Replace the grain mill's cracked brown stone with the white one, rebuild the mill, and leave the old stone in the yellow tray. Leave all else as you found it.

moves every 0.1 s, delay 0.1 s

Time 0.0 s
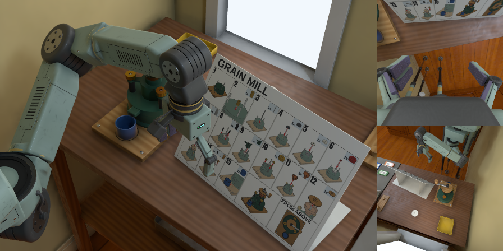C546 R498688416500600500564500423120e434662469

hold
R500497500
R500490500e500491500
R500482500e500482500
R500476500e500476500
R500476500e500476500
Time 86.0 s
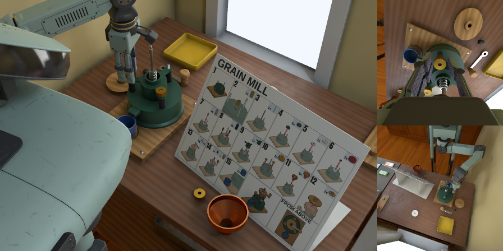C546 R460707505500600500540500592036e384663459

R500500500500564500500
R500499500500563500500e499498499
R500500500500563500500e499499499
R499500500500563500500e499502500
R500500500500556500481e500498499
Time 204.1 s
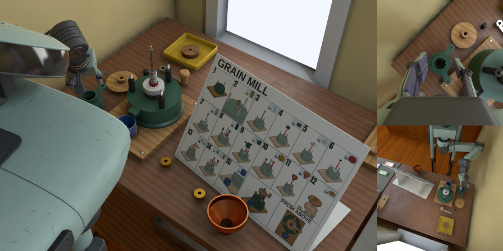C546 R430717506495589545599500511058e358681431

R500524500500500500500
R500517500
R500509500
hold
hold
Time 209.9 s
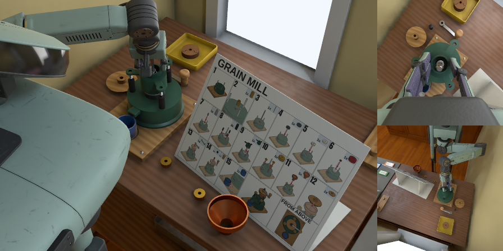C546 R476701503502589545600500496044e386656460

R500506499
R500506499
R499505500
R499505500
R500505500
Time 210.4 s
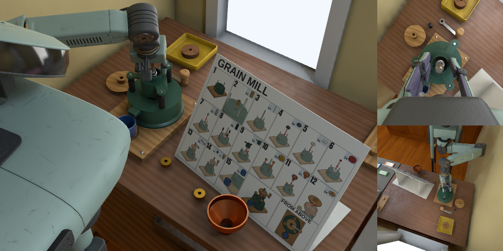C546 R476704503502589545600500495044e386657460

R500505500
R500505500
R500505500
hold
hold
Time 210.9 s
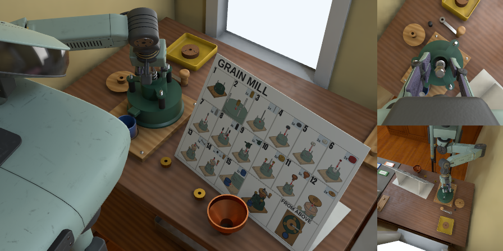C546 R476707503502589545600500496044e386658460

R500499500
hold
hold
hold
R500500500500500500514
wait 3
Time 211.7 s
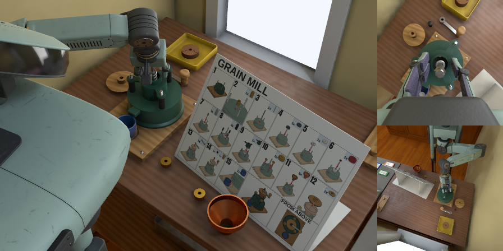C546 R476707503502589545600500495053e386658460

hold
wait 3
R500495497
R500489493500500500480
R500482487500497500500
R500480482498492500500
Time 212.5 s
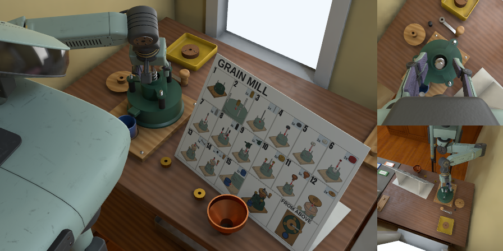C546 R476704501502589545600500496056e386657460

R502487475495482499500
R504499470492471499500
R507508464490463498500
R507512462489458496500
R507513461489456494500e519505515
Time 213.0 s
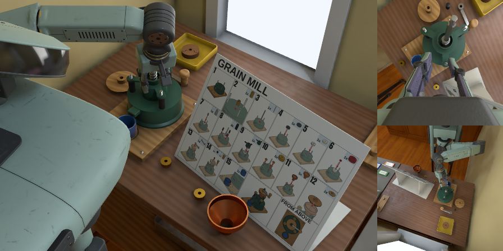C546 R478701486487594532592499539038e394648461

R508513460489455492500e512510513
R509514461491456491500e505505506
R509514460493455490500e497507503
R508516461495457489500e490515503
R508521464496459488500e488523504
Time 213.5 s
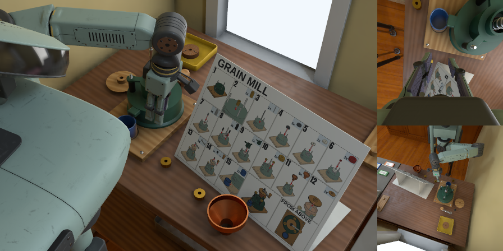C546 R482708466488599506537499593038e399649465

R507530470497466490500e489529507
R506538477498475492500e492526506
R503534488499486495500e495517503
R501524495
R500512499
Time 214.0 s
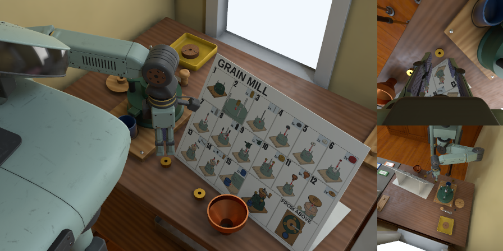C546 R484723455500600500492500600038e395660468

R500505500
R500501500500500500500
R500500500
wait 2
R500508500
R500517500
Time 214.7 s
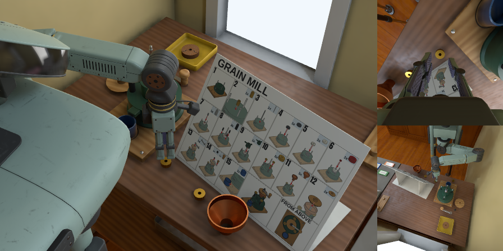C546 R484726454500600500492500600038e395661468

R500525499
R500527500
R500524500
R500517500
R500508500
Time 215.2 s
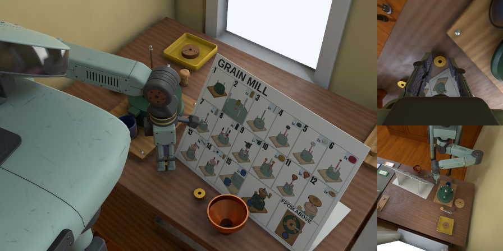C546 R485738454500600500492500600038e396666470

R500502500
R500500500
R500500500500500500479
hold
hold
hold
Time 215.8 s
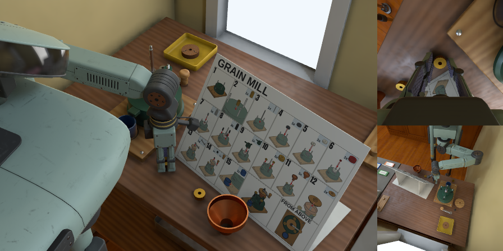C546 R484739454500600500492500600030e396667470

hold
hold
hold
hold
hold
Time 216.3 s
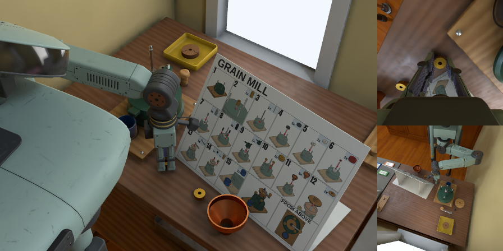C546 R484739454500600500492500600026e396667470

hold
R500494500
R500486500
R500474501500498500500
R499466503500493500500
R499459508500480500500
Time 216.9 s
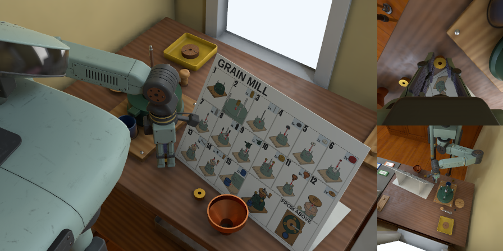C546 R484734454500600500491500600026e396664469

R499459513500467500500e496478489
R499466519500454500500e498490494
R498475522500446500500e498493495
R498481523500444500500e499496497
R498481524500442500500e499492496
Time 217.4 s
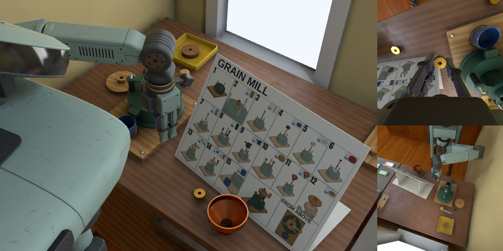C546 R484716462500600500435500576026e393656465

R498483524500443500500e500495498
R498482524500441500500e501497499
R499483523500442500500e502496499
R499482523500443500500e503495499
R498482524500443501500e504490498
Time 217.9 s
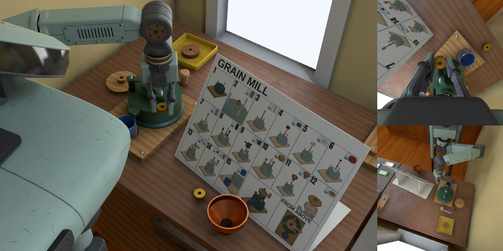C546 R483706474500600500401500484026e393654464

R498482524501442500500e505494500
R498484522501445500500e504493499
R498486520500449500500e504488496
R499496517500459500500e503486495
R500508511500473500500
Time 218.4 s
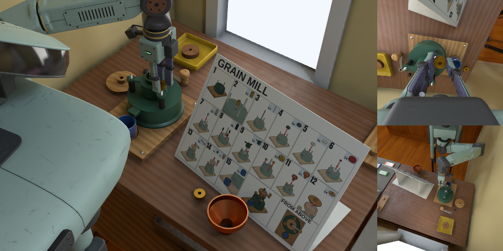C546 R482698485500600500458500409026e395650463

R499516506501485500500
R499516502
R500510500
R500504500500500500500
hold
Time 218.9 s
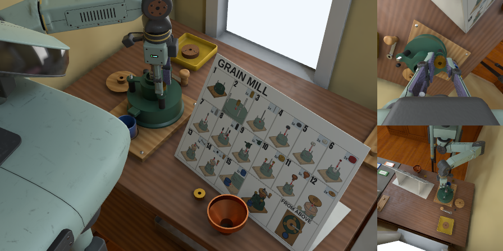C546 R482703488500600501483501402026e395649462

hold
hold
R500501500
R500502500
R500504500
R500505500
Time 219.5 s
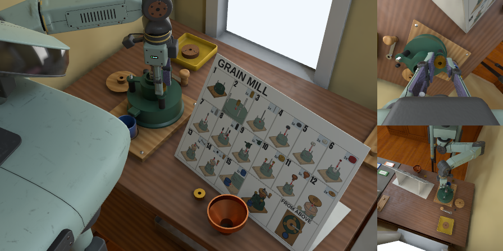C546 R482704488500600500483500401026e395649463

R500505500
R500505499
R500506499
hold
R500501500499500500500
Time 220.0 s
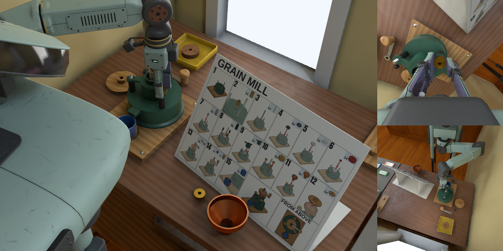C546 R482707488500600501483501401026e395650463

hold
hold
R500501500500524500500
R500502500500548500500
R500502500499560500500e500529513
R500502500499561500500
